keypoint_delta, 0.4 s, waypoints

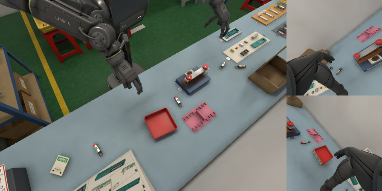R -52 454 289, 0 100 0, 70 0 -72, 81, tips 13 -11 103, 20 89 104, 5 90 105, -9 34 56, -18 32 50. L 352 446 596, 0 100 0, -70 0 72, 81, tips 13 11 103, 20 -89 104, 5 -90 105, -9 -34 56, -18 -32 50. Base. Camera 675, -1 89 46, 100 1 0

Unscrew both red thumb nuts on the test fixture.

R500500501499500499499499499t500500500i500500500m500500500r500500500l500500500 L500500501500500499499499499t500500500i500500500m500500500r500500500l500500500 B554507452
